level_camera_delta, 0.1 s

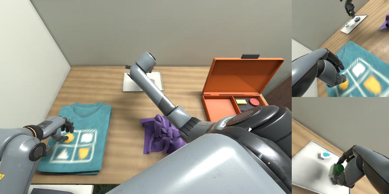R -5 561 567, -1 100 3, 11 -3 99, 17, tips 16 21 123, 25 65 125, 6 44 68, -13 40 60. L -328 528 190, 0 100 -2, -13 -2 -99, 14, tips 17 -31 124, 25 -62 125, 6 -62 125, -14 -63 121. Base. Camera 655, 0 81 58, 100 0 0

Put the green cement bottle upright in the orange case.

R546498475499516500485t502513497i499487496m500500497r500501497 L500500500500500500499t500500500i500500500m500501500r500500500 B500500500
